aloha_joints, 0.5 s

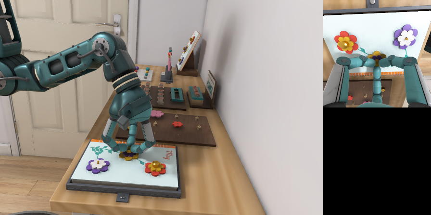R joints 15 2 116 -16 -80 -158, 417 -121 36, 0 0 -100, -77 64 0, 10, tips 0 -14 136, 12 7 136, -11 6 136. Torso joints 684. Camera 407 -625 371, 14 91 -40, 99 -12 9
[0.261, 0.027, 2.017, -0.279, -1.400, -2.755, 0.07, 0.000, -0.014, 0.136, 0.012, 0.007, 0.136, -0.011, 0.006, 0.136, 0.684]

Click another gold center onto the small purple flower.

[0.263, 0.020, 1.972, -0.280, -1.352, -2.742, 0.00, 0.000, 0.000, 0.125, -0.006, -0.005, 0.119, 0.007, -0.006, 0.119, 0.684]
